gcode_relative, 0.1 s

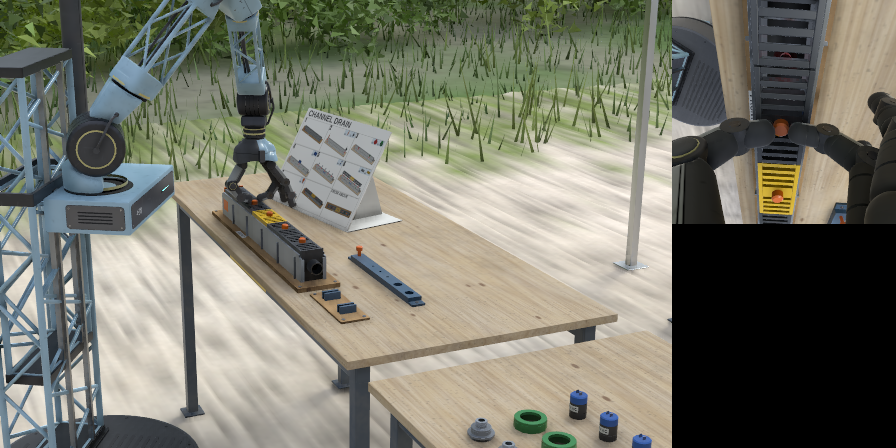R 344 412 95, 0 -4 -100, 85 53 -2, 12, tips 0 -21 156, 30 95 176, 0 14 158, -30 95 176. Base. Camera 989 -2410 925, -14 94 -30, 99 15 0

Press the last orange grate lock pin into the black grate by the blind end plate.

G91 G1 X2.9 Y-1.5 Z10.0 A0.0 B0.0 C0.0 S25.0
M100 (thumb) 0.0 -3.6 0.7
M100 (index) 0.0 8.4 -4.4
M100 (middle) 0.0 4.7 0.5
M100 (ring) 0.0 8.7 -4.6
